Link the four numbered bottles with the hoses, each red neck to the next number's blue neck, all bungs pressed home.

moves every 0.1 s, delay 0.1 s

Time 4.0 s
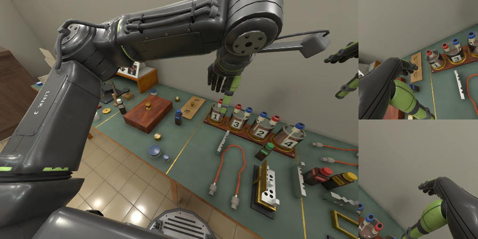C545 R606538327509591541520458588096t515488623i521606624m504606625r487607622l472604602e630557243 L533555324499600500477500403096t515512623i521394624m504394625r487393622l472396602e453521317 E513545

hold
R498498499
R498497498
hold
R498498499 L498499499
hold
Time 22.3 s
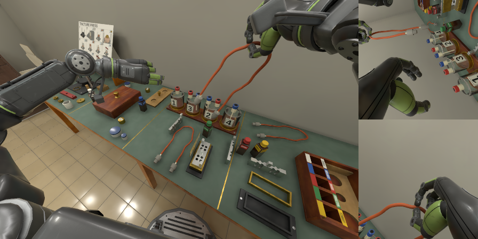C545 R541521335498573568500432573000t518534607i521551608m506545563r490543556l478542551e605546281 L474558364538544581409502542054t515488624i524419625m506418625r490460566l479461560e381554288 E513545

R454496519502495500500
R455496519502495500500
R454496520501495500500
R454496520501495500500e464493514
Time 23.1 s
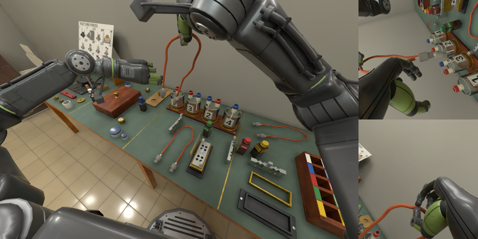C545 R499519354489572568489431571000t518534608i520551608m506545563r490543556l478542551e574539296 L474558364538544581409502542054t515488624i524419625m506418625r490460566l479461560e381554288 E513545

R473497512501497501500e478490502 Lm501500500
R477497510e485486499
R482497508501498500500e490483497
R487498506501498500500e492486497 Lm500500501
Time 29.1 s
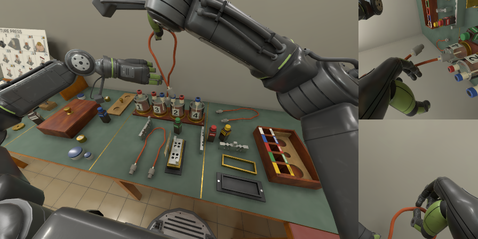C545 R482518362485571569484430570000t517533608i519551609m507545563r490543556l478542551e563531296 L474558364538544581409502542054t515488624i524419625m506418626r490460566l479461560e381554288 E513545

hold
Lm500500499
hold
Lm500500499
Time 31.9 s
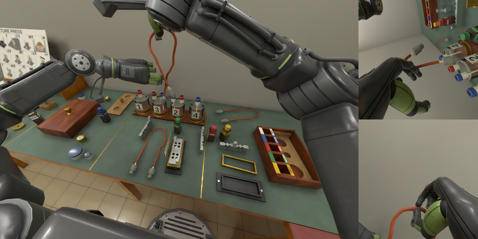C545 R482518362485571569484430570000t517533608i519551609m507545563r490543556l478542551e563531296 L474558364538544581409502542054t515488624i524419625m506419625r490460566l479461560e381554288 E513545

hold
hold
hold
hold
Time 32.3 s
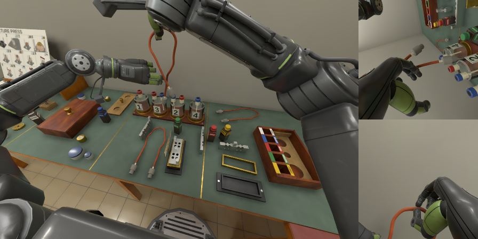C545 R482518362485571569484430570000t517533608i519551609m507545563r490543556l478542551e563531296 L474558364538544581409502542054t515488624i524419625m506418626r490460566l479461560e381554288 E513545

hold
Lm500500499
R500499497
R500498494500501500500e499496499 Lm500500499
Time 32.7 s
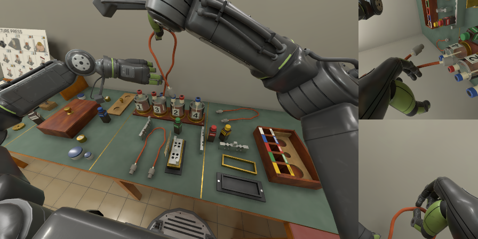C545 R482518362485571569484430570000t517533608i519551609m507545563r490543556l478542551e563531296 L474558364538544581409502542054t515488624i524419625m506418626r490460566l479461560e381554288 E513545

R500498492500502500500e499491497
R502498495500503500500e499491497
R504499499500504501500e498491497 Lm501500501
R505499505501505501500e497491497
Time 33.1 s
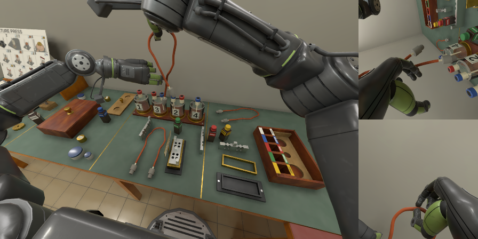C545 R482518360487571569486430570000t517533608i519551609m507545563r490543556l478542551e563528295 L474558364538544581409502542054t515488624i524419625m506419625r490460566l479461560e381554288 E513545

R506499509501505500500e496492497
R506498509500505500500e495491497
R506498509500505501500e494492498 L501501496
R506498509501505501500e494493498 L501511484500499499500m499500500
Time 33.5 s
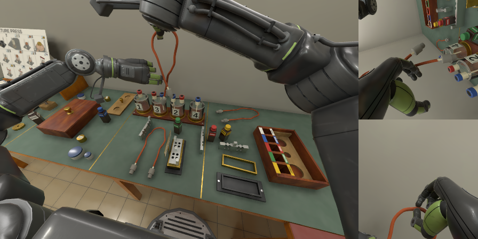C545 R484518364492571570492430571000t517533608i519551609m507545563r490543556l478542551e562524294 L474558364538544581409502542054t515488624i524419625m507419626r490460566l479461560e381554288 E513545

R506499510500505500500e493492497 L502522474499497498500
R506498513500504500500e493490496 L506527473499496497500
R506498515501503500500e494491496 L511526480499496496500
R506498514501503500500e494493497 L521521495498495495500
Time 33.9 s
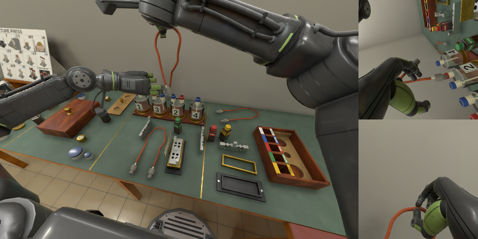C545 R486518370497571570497430571000t517533608i519551609m507545563r490543556l478542551e560520292 L475566356536544582408505538054t515488624i524419625m506419626r490460566l479461560e378555281 E513545

R505499510e495495498 L526513508498495495500
L518505508
hold
hold
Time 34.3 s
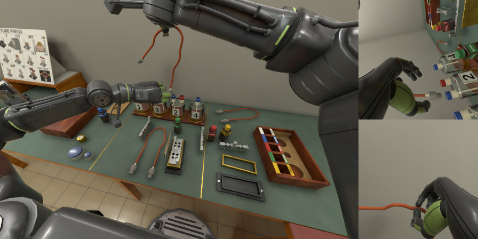C545 R488518374499571571499429571000t517533608i519551609m507545563r490543556l478542551e559518291 L483573356534544583406512532054t515488624i524419625m506419626r490460566l479461560e380557286 E513545

L500498497
hold
hold
hold
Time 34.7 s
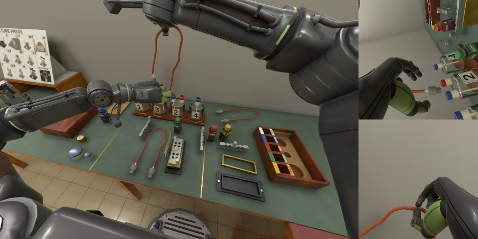C545 R488518374499570571498429570000t517533608i519551609m507545563r490543556l478542551e559518291 L483573356534543583406512532054t515488624i524419625m506419626r490460566l479461560e380557286 E513545

hold
hold
hold
hold
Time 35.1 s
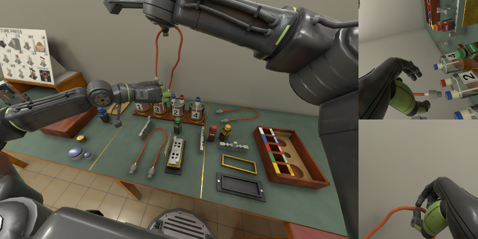C545 R488518374499571571498429570000t517533608i519551609m507545563r490543556l478542551e559518291 L483573356534544583406512532054t515488624i524419625m506419626r490460566l479461560e380557286 E513545

hold
hold
hold
hold
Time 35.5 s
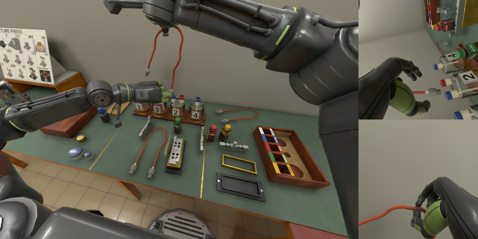C545 R488518374499570571498429570000t517533608i519551609m507545563r490543556l478542551e559518291 L483573356534544583406512532054t515488624i524419625m506419626r490460566l479461560e380557286 E513545

hold
hold
hold
hold
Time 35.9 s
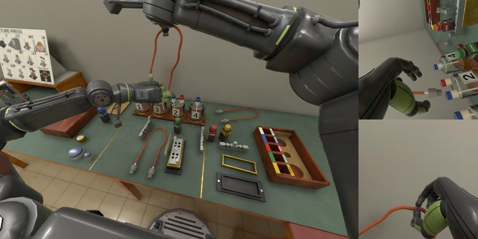C545 R488518374499570571498429570000t517533608i519551609m507545563r490543556l478542551e559518291 L483573356534544583406512532054t515488624i524419625m506419626r490460566l479461560e380557286 E513545

hold
hold
hold
hold
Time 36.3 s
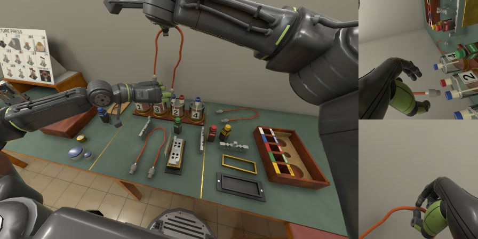C545 R488518374499570571498429570000t517533608i519551609m507545563r490543556l478542551e559518291 L483573356534544583406512532054t515488624i524419625m506419626r490460566l479461560e380557286 E513545

hold
hold
hold
hold
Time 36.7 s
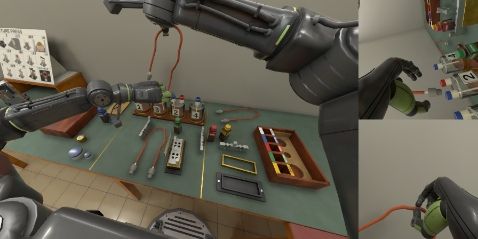C545 R488518374499570571498429570000t517533608i519551609m507545563r490543556l478542551e559518291 L483573356534544583406512532054t515488624i524419625m506419626r490460566l479461560e380557286 E513545

hold
hold
hold
hold
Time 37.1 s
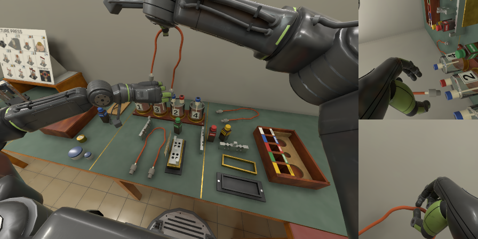C545 R488518374499570571498429570000t517533608i519551609m507545563r490543556l478542551e559518291 L483573356534544583406512532054t515488624i524419625m506419626r490460566l479461560e380557286 E513545

hold
hold
hold
hold
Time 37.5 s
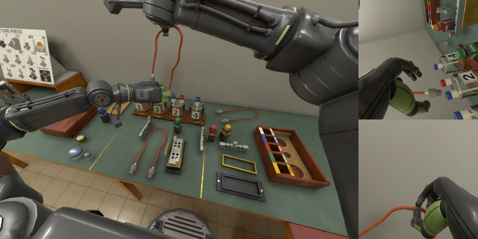C545 R488518374499570571498429570000t517533608i519551609m507545563r490543556l478542551e559518291 L483573356534544583406512532054t515488624i524419625m506419626r490460566l479461560e380557286 E513545

hold
hold
hold
hold
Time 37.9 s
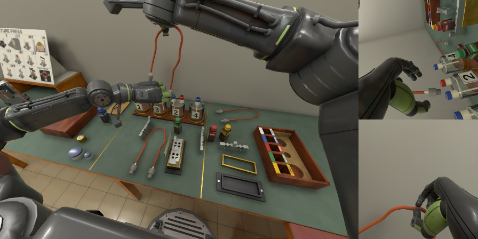C545 R488518374499570571498429570000t517533608i519551609m507545563r490543556l478542551e559518291 L483573356534544583406512532054t515488624i524419625m506419626r490460566l479461560e380557286 E513545

hold
hold
hold
hold
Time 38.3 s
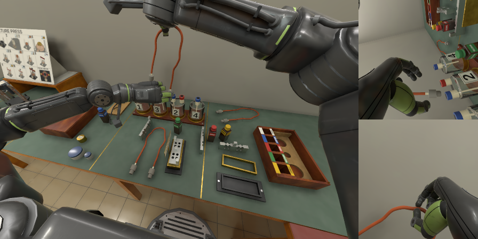C545 R488518374499570571498429570000t517533608i519551609m507545563r490543556l478542551e559518291 L483573356534544583406512532054t515488624i524419625m506419626r490460566l479461560e380557286 E513545

hold
hold
hold
hold
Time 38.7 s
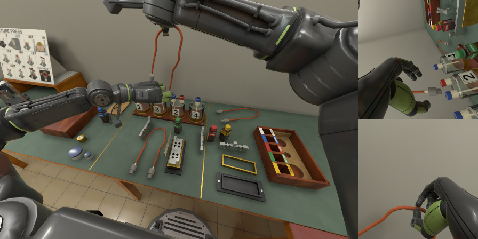C545 R488518374499570571498429570000t517533608i519551609m507545563r490543556l478542551e559518291 L483573356534544583406512532054t515488624i524419625m506419626r490460566l479461560e380557286 E513545

hold
hold
hold
hold
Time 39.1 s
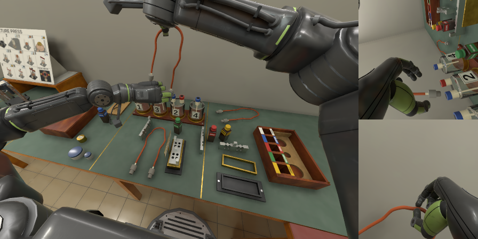C545 R488518374499570571498429570000t517533608i519551609m507545563r490543556l478542551e559518291 L483573356534544583406512532054t515488624i524419625m506419626r490460566l479461560e380557286 E513545

hold
hold
hold
hold
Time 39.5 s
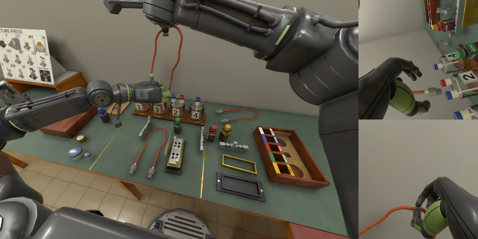C545 R488518374499570571498429570000t517533608i519551609m507545563r490543556l478542551e559518291 L483573356534544583406512532054t515488624i524419625m506419626r490460566l479461560e380557286 E513545

hold
hold
hold
hold
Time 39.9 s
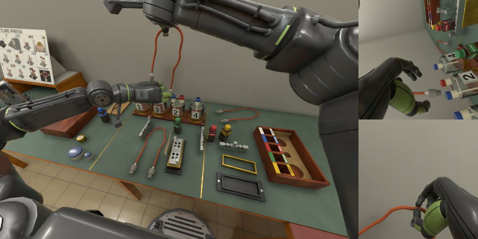C545 R488518374499570571498429570000t517533608i519551609m507545563r490543556l478542551e559518291 L483573356534544583406512532054t515488624i524419625m506419626r490460566l479461560e380557286 E513545

hold
hold
hold
hold
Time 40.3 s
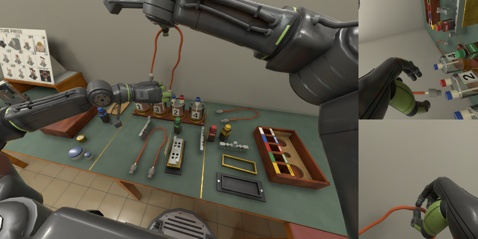C545 R488518374499570571498429570000t517533608i519551609m507545563r490543556l478542551e559518291 L483573356534544583406512532054t515488624i524419625m506419626r490460566l479461560e380557286 E513545

hold
hold
hold
hold
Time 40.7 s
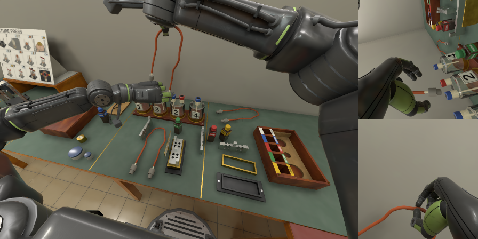C545 R488518374499570571498429570000t517533608i519551609m507545563r490543556l478542551e559518291 L483573356534544583406512532054t515488624i524419625m506419626r490460566l479461560e380557286 E513545

hold
hold
hold
hold
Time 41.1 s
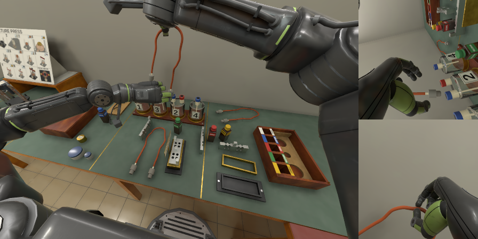C545 R488518374499570571498429570000t517533608i519551609m507545563r490543556l478542551e559518291 L483573356534544583406512532054t515488624i524419625m506419626r490460566l479461560e380557286 E513545

hold
hold
hold
hold
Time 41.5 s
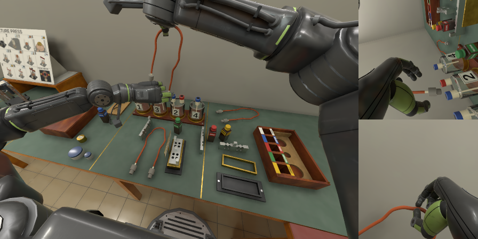C545 R488518374499570571498429570000t517533608i519551609m507545563r490543556l478542551e559518291 L483573356534544583406512532054t515488624i524419625m506419626r490460566l479461560e380557286 E513545

hold
hold
hold
hold
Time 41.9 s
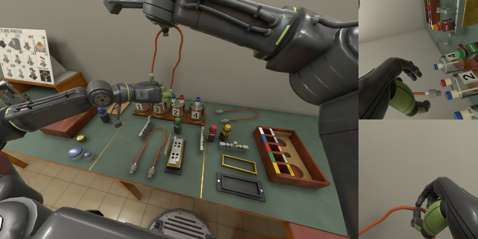C545 R488518374499570571498429570000t517533608i519551609m507545563r490543556l478542551e559518291 L483573356534544583406512532054t515488624i524419625m506419626r490460566l479461560e380557286 E513545

hold
hold
hold
hold
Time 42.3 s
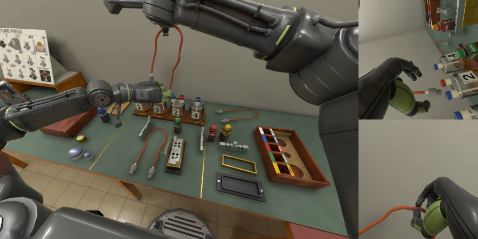C545 R488518374499570571498429570000t517533608i519551609m507545563r490543556l478542551e559518291 L483573356534544583406512532054t515488624i524419625m506419626r490460566l479461560e380557286 E513545

hold
hold
hold
hold
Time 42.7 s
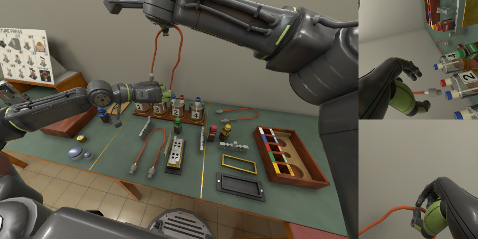C545 R488518374499570571498429570000t517533608i519551609m507545563r490543556l478542551e559518291 L483573356534544583406512532054t515488624i524419625m506419626r490460566l479461560e380557286 E513545

hold
hold
hold
hold
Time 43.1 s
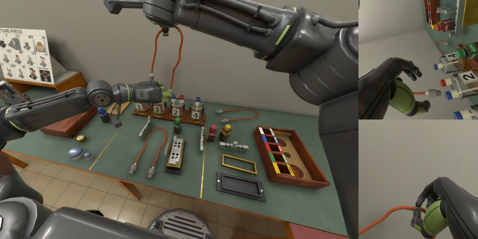C545 R488518374499570571498429570000t517533608i519551609m507545563r490543556l478542551e559518291 L483573356534544583406512532054t515488624i524419625m506419626r490460566l479461560e380557286 E513545

hold
hold
hold
hold
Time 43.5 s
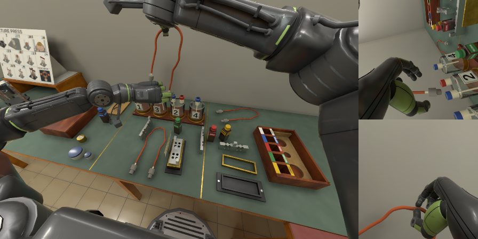C545 R488518374499570571498429570000t517533608i519551609m507545563r490543556l478542551e559518291 L483573356534544583406512532054t515488624i524419625m506419626r490460566l479461560e380557286 E513545

hold
hold
hold
hold
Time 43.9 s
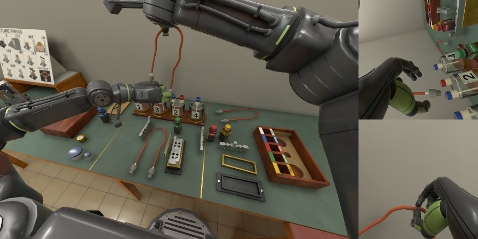C545 R488518374499570571498429570000t517533608i519551609m507545563r490543556l478542551e559518291 L483573356534544583406512532054t515488624i524419625m506419626r490460566l479461560e380557286 E513545

hold
hold
hold
hold
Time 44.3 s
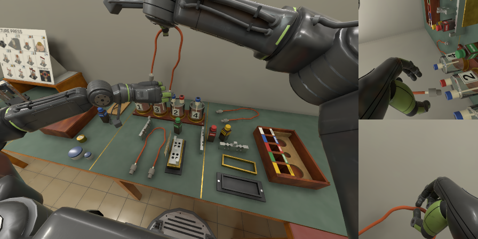C545 R488518374499570571498429570000t517533608i519551609m507545563r490543556l478542551e559518291 L483573356534544583406512532054t515488624i524419625m506419626r490460566l479461560e380557286 E513545

hold
L504501502502500502500t500495500i500505500m500505500
L507504507503500504500
L510507512504500506500t500495500i500505500m500505500
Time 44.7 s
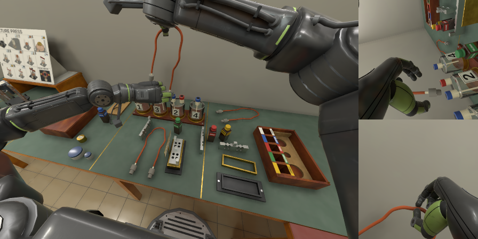C545 R488518374499570571498429570000t517533608i519551609m507545563r490543556l478542551e559518291 L483573357534543584406511532052t515487624i524420625m506420626r490460566l479461560e381557287 E513545

L511508516505500508500t500496500i500505500m500506500
L510509518505500508500t500496500i500505500m500506500
L509508518505500507500t500496500i500505500m500506500
L507506514504500505500t500496500i500505500m500506500
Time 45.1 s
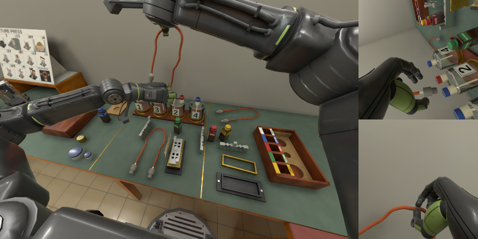C545 R488518374499571571498429571000t517533608i519551609m507545563r490543556l478542551e559518291 L487577364530541586406498533039t515481624i524427625m506428626r490460566l479461560e386559294 E513545

L505504509502500503500t500496500i500505500m500506500
L503501504t500496500i500505500m500506500
Lt500495500i500505500m500506500
L501498499501500500500t499495500i500505500m500506500
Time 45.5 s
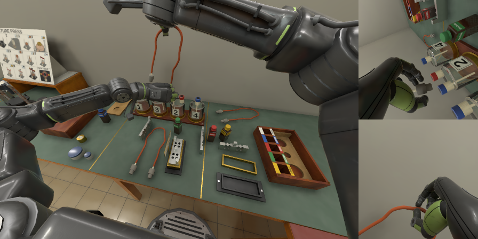C545 R488518374499570571498429570000t517533608i519551609m507545563r490543556l478542551e559518291 L489580369527539588406492533026t516476624i524434625m506436626r490460566l479461560e389559298 E513545

Lt499495500i500505500m500506500
L501499498t499500500i500505500m500501499
Li500506500
Li500506500
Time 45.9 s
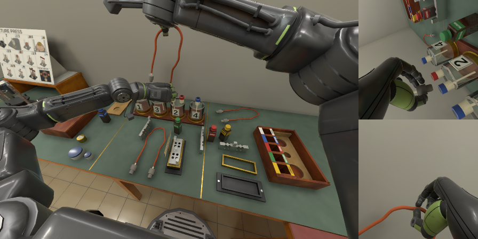C545 R488518374499570571498429570000t517533608i519551609m507545563r490543556l478542551e559518291 L489580369527539588406492533020t515474625i524439626m506439626r490460566l479461560e389560298 E513545

Li500506500
Lt501490498i499502499m500503499
Lt502480495i498506497m500507497r500500498l500500498
Lt503472491i498510495m500511495r500500497l501500497
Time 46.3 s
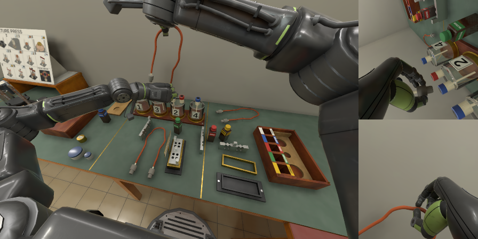C545 R488518374499570571498429570000t517533608i519551609m507545563r490543556l478542551e559518291 L489580369528539588406492533019t514475625i524443626m506439625r490460566l479461560e389560298 E513545

Lt503473491i498513495m499512495r500500497
Lt503473491i497514495m499513495r500500497l501499497
L502498499r500500497
Lm500513494r500500497l500500498
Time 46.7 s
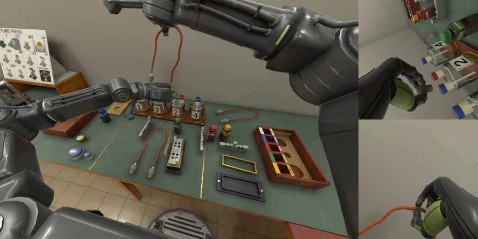C545 R488518374499570571498429570000t517533608i519551609m507545563r490543556l478542551e559518291 L489580369528539588406492533016t515472624i524443626m506440625r490460563l479461556e389560298 E513545

Lr500500497l500500498
hold
Lr500499497l500499498
R501501499 L504497508497500498500
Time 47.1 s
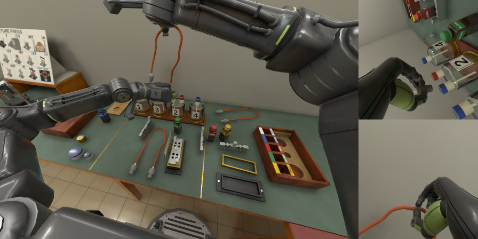C545 R488518374499570571498429570000t517533608i519551609m507545563r490543556l478542551e559518291 L489579369527539588406492533016t515472625i523443626m507440625r490460559l479460554e389560298 E513545

R502507501e501500500 L508495524492499494500
R503511502e502499500 L510498531489499490500i498513494r500499499l500499498
R504512502e502500500 L508506526488499489500
R503512501e502502500 L504508515491500492500
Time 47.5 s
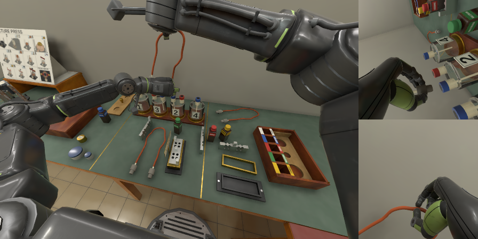C545 R489521375499570571498429570000t517533608i519551609m507545563r490543556l478542551e560518291 L492579378530545584405504532016t515472625i523443626m507440625r490459557l478459552e394560303 E513545

R502511500e501504502 L501503504496500496500i498513495r499499499
R502508499
L501498498
hold
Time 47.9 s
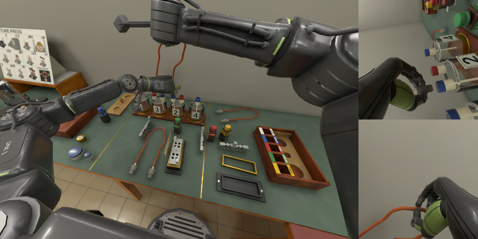C545 R489526376499570571498429570000t517533608i519551609m507545563r490543556l478542551e561519292 L493582382534550580406514531016t515472625i524443625m507440625r490458556l478458551e397563305 E513545

R501499499
hold
hold
R501499498500500501500
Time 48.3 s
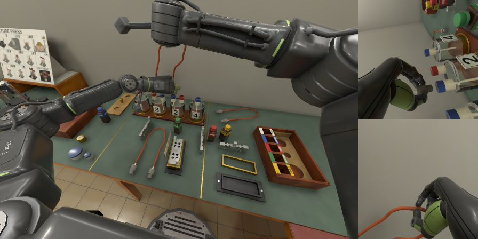C545 R489527376499571571498429571000t517533608i519551609m507545563r490543556l478542551e561519292 L493582382533550580406513531016t515472625i524443625m507440625r490458556l478458551e397563305 E513545

hold
hold
R501498499
hold
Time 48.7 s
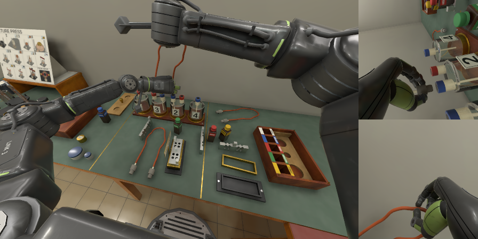C545 R489527376498571571499429571000t517533608i519551609m507545563r490543556l478542551e561520292 L493582382533550580406513531016t515472625i524443625m507440625r490458556l478458551e397563305 E513545

L501499498
L501502498501500501500
L501505499502500502500
L501506499
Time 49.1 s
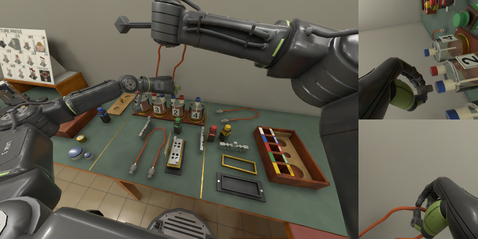C545 R489527376498571571499429571000t517533608i519551609m507545563r490543556l478542551e561520292 L493582382533550580406513531016t515472625i524443625m507440625r490458556l478458551e397563305 E513545

L501505499
L501504499
L500504499
L499507499
